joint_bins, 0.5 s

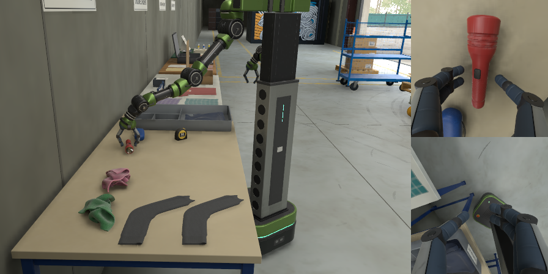R joints 19 -5 136 35 -104 137, 407 -269 1047, 0 0 -100, -77 -64 0, 36, tips 0 -27 146, 12 26 147, -12 26 147. L joints 88 40 37 22 -41 146, 136 879 851, 0 -1 -100, 42 91 0, 55, tips 0 37 146, 12 -35 147, -12 -36 147. Torso joints 713. Base. Camera -1671 1680 1556, 76 -56 -32, -59 -81 2

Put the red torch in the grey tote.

128 128 128 128 128 128 74 128 128 128 128 128 128 128 128 128 128 129 125 129 130 127 113 128 128 128 128 128 128 128 128 128 128 128 128 128
